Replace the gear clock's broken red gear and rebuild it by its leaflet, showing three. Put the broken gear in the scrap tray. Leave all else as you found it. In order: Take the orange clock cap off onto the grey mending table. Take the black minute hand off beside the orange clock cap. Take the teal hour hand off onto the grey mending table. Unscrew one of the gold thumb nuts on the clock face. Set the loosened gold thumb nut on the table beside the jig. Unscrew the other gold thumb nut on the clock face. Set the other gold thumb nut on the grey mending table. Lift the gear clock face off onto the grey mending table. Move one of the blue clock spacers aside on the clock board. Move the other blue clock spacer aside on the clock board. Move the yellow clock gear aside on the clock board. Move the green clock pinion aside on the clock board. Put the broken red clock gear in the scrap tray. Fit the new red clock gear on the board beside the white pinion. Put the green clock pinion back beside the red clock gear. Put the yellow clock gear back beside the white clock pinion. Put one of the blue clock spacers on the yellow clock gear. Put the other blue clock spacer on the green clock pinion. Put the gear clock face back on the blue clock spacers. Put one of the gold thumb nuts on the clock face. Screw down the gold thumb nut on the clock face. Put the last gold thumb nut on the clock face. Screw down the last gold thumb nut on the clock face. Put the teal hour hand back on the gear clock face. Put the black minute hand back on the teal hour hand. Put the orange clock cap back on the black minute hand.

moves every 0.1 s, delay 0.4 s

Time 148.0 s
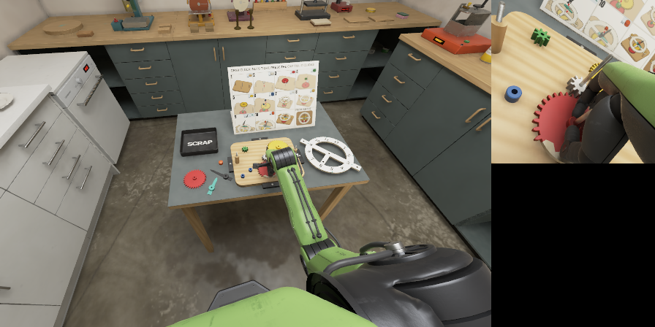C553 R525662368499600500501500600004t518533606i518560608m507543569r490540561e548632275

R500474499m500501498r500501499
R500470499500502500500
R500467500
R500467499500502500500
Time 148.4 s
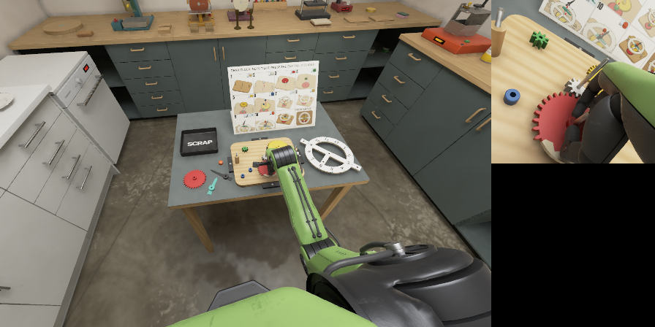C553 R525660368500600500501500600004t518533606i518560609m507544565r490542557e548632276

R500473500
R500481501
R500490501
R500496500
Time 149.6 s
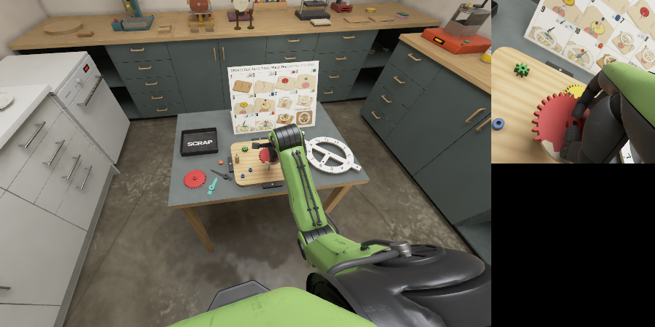C553 R525640368500600500505500600004t518533606i518560609m507545563r490542556e547629284

B534502569
B533502569
B530502561
B524501550
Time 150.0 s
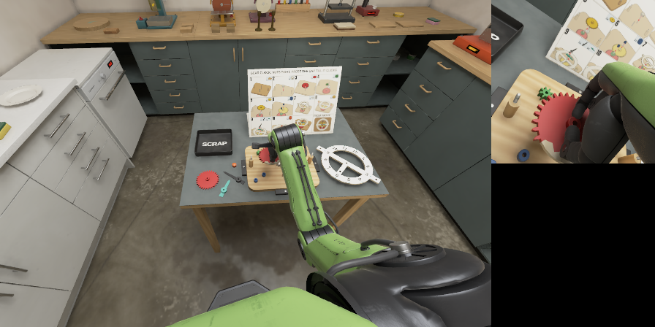C553 R525639368500600500505500600004t518533606i518560609m507545563r490542556e547629285

B516501533
R501499498 B507500515
R502499497
R502499497
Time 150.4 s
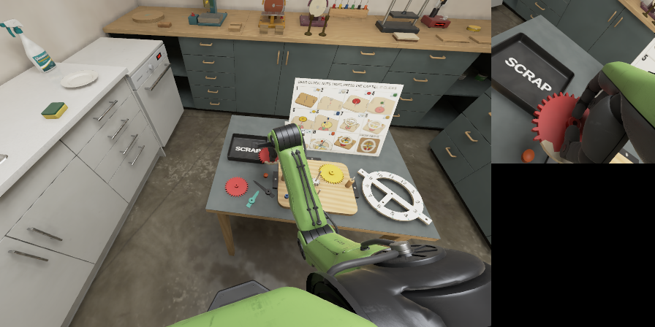C553 R525640368500600500505500600004t518533606i518560609m507545563r490542556e547629284

hold
hold
hold
hold
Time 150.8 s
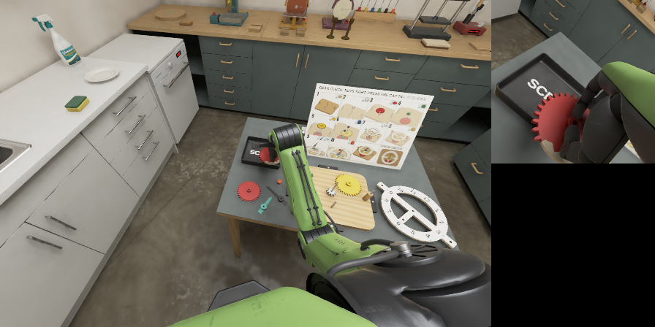C553 R525640368500600500505500600004t518533606i518560609m507545563r490542556e547629284

hold
R499503505
R497507511500499500500
R495513519501498500500
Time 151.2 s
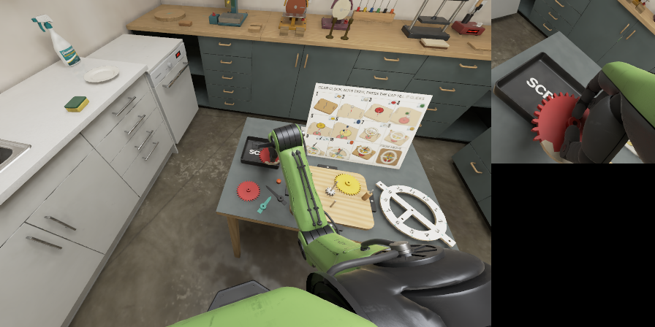C553 R525640368500600500505500600004t518533606i518560609m507545563r490542556e548629284

R493517525501497500500
R491522532502496500500
R490524535502496500500
R491524534502497500500
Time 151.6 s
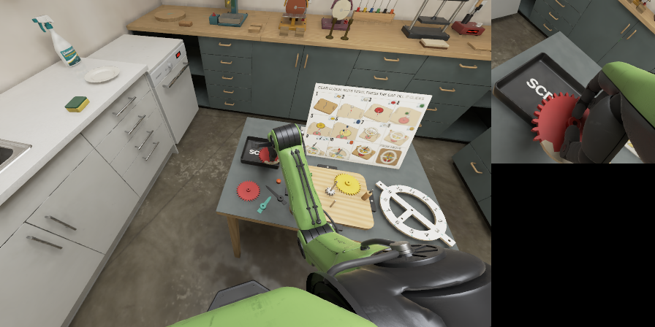C553 R525641370500600500504500600004t518533606i518560609m507545563r490542556e547628285

R493520530502497500500
R495515522
R496510515t501506497i502490494m500501499r500501499
R498505507
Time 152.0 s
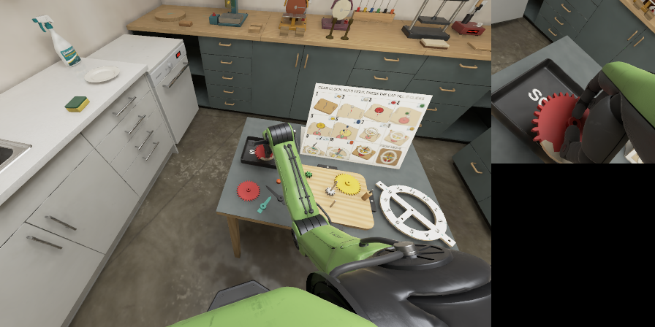C553 R521650382500600502499498600004t518533606i518560609m507545563r490542556e543626291

R499501502501500500500
R500500500
hold
R501501500
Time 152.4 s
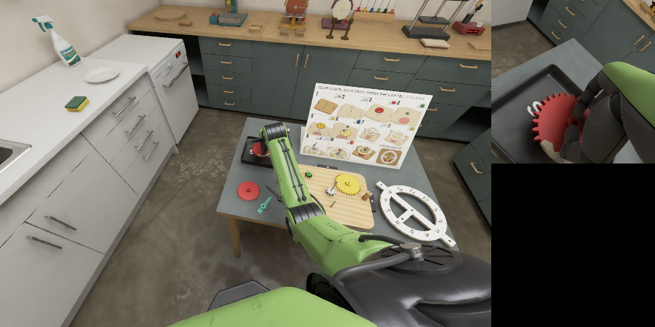C553 R519657392500600503497497600005t518533606i518560609m507545563r490543556e539622296

R501506500
R501512501
R501517501
R500518500500499500500
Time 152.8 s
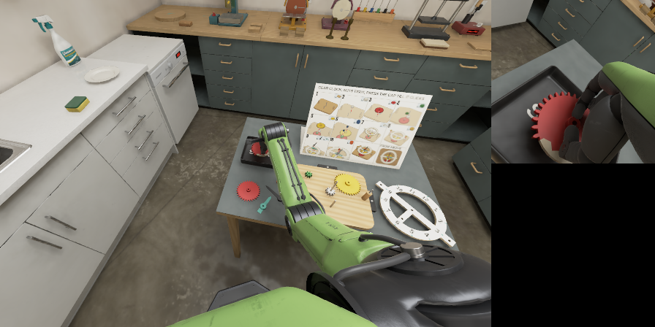C553 R519657392500600503496497600005t518533606i518560609m507545562r490543555e539622297

R500516499
R500511500
R500505500
R500502500
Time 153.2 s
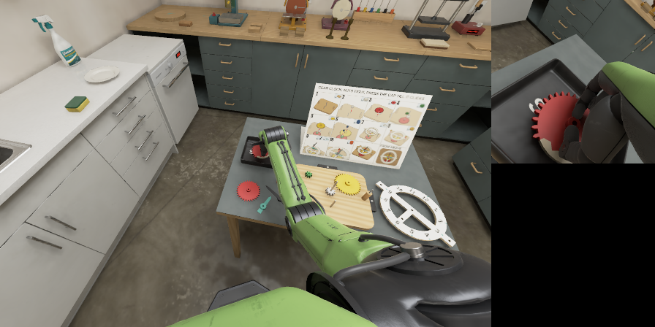C553 R519662393500600503496497600005t518533606i518560609m507545562r490543555e539622296

hold
hold
R500500500t500503499i501495498
R500499500t500501500i500499500
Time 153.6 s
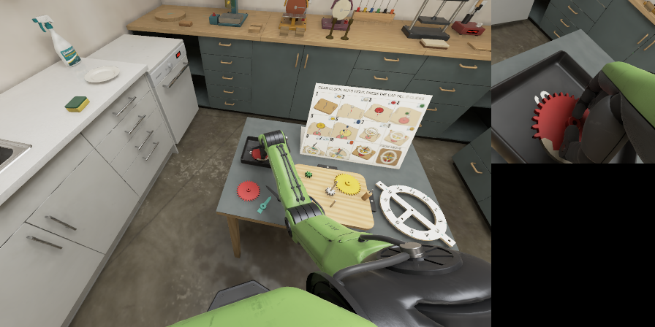C553 R519666393500600503496497600005t518533606i518560608m507545562r490543555e539622296

Rt500498500i500502500
R501498500t500497501i500503500
R501493500t500495500i500504499
R500487500t499492501i499508499m500499503r500499503
R499480498t499494500m500498507r500499505
R498476494500500500500m500498507r500499505
R494483480500498500500m500499507r500499505
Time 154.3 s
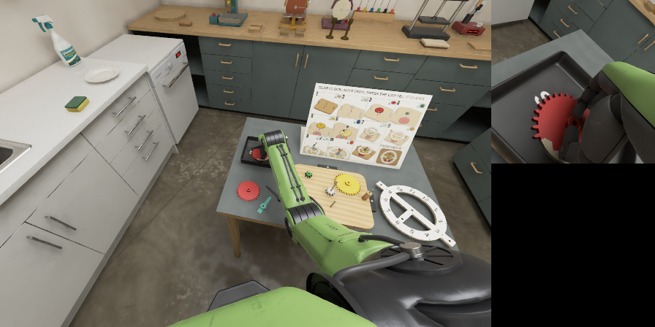C553 R519665393500600503496497600008t518531606i518562609m507545562r490543555e539623296

R490493465499496500500m500500505r500499505
R487501455498494500500m500500504r500499504
R485502453499493500500r500499503
R484504452499492500500r500499502
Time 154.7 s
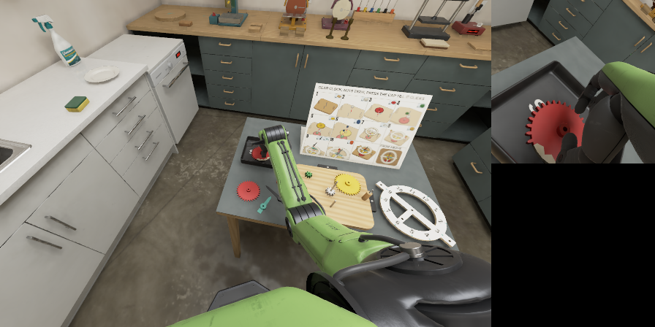C553 R519658392500600504496496600018t517524607i517569608m507543568r490542560e540623295

R485504452498492500500
R485504452498491500500
R485504453498491500500
R486504458499491500500
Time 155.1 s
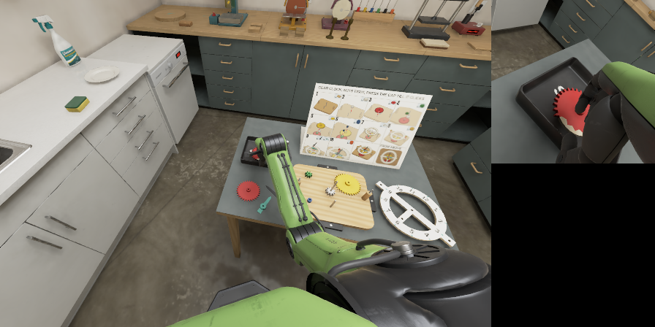C553 R514657375500600503489497599018t517524607i517570608m507543574r490541565e539630283

R488503465499492500500
R491502474499494500500
R494501483499496500500
R497501491
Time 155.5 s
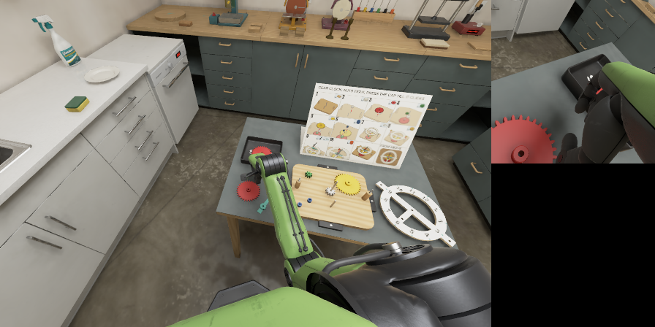C553 R509658356500600501476499597018t517524607i517570608m507543574r490540566e537635267

hold
hold
hold
R498505502
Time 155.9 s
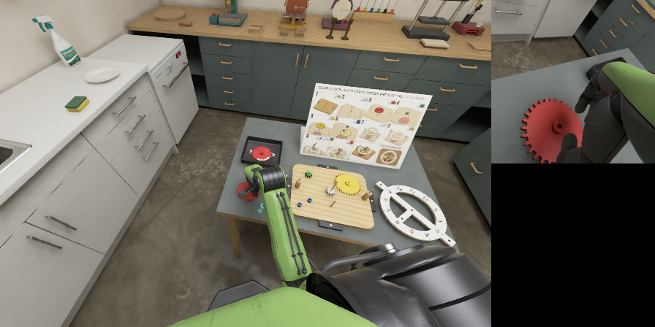C553 R505659344500600501468499595018t517524607i517570608m507543574r490540566e534637257

R496510504
R496514504500499500500
R497516504t500505500i500496500
R499514502500500500500i500495500
R500510500i500495500
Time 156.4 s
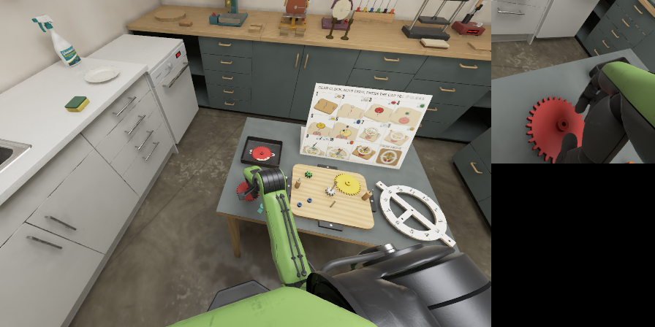C553 R505660344500600500467500595018t517524607i517570608m507543574r490540566e534637256

R500505500t500502500i501495500
R500502500i501495500
Rt500502500i501495500
Rt500503500i500495500
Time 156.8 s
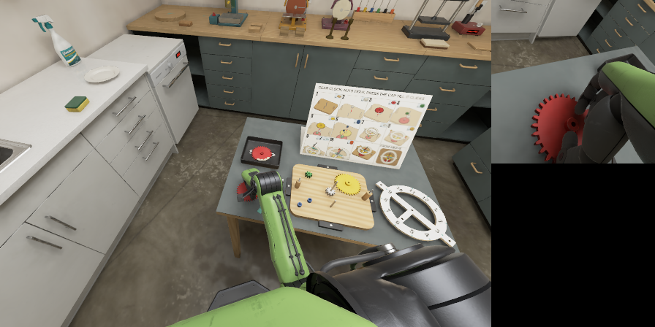C553 R504666345500600500467500594013t517527607i517567608m507543574r490540566e533637256

Rt500504500i500495500
Rt500500499i500499499
Rt501502498i501497498m500500499r500500499
Rt501505496i501495496m500500497r500500497
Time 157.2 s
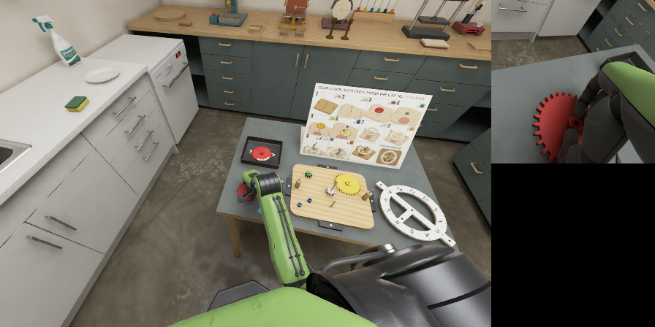C553 R504667345500600500467500594008t517529607i518561608m507543574r490540566e534637255

Rt501507497i501494497
Rt500507497i501492496m500500497r500500497
Rt500505498i501493497m500500497r500500497
Rt500502499i501495498m500500497
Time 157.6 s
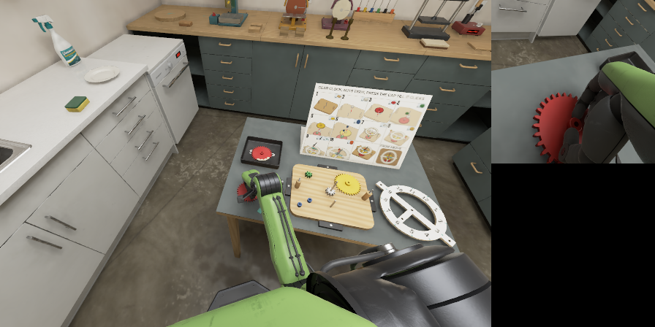C553 R504667345500600500467500594005t518531606i518559608m507543573r490540565e534637255

Rm500500497r500500497
Rm500500497
R500499500r500501498
R500496500
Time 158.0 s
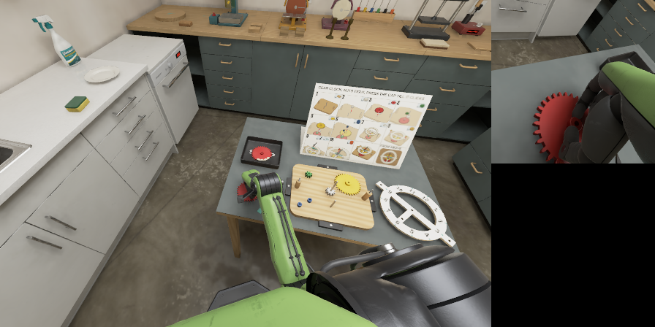C553 R504667345500600500467500594005t518532607i518559608m507543569r490540561e534637255

R500491500m500501499r500501499
R500485500
R500482500
R499481500
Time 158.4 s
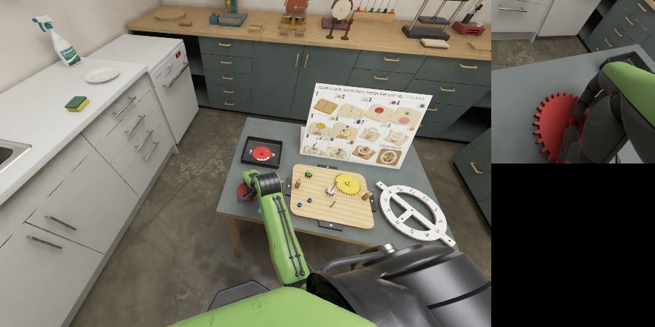C553 R504667345500600500467500594005t518532607i518559608m507543566r490541559e534637255

R499483500
R500489500
hold
R500499500
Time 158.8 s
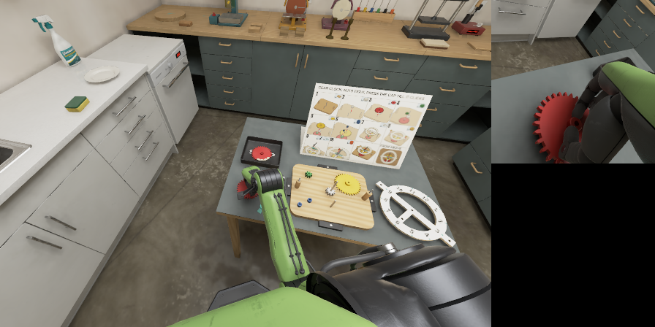C553 R504661345500600500467500594005t518532607i518559608m507544565r490541558e533637257

hold
B500500499
B495500490
B488500475
B479501457
